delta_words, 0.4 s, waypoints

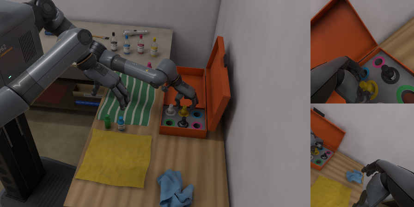R -126 669 762, 0 100 0, 95 0 -31, 96, tips 17 -13 122, 29 106 124, 6 107 125, -18 107 121. L 178 947 1023, -1 100 1, -99 -1 11, 36, tips 17 -21 124, 26 -73 125, 6 -73 125, -13 -40 67. Base. Camera 1027, 3 67 74, 100 -4 0

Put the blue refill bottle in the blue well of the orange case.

R right 0 L left 1 up 23 tipaway 0 open 1t500500500i500500500m500500500r500500500
